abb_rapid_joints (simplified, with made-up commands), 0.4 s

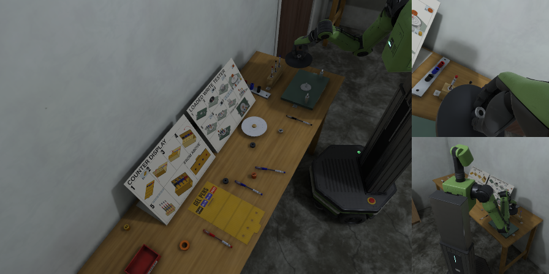R joints 1 25 132 -108 48, 419 -297 216, -1 2 -100, 74 -67 -3, 15, tips 15 33 123, 24 63 125, 5 63 125, -10 43 56. Torso joints 820. Base. Camera 690 1028 1294, 14 -58 -80, -99 -9 -11
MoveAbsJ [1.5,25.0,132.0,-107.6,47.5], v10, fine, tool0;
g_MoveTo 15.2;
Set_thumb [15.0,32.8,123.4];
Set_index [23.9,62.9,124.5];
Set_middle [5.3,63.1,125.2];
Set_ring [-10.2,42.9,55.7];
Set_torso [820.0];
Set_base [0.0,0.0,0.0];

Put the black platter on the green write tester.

MoveAbsJ [-15.0,22.9,138.4,-93.6,41.2], v300, fine, tool0;
g_MoveTo 0.2;
Set_thumb [15.8,50.9,116.7];
Set_index [22.4,55.2,122.1];
Set_middle [5.6,51.6,120.4];
Set_ring [-10.2,42.5,55.9];
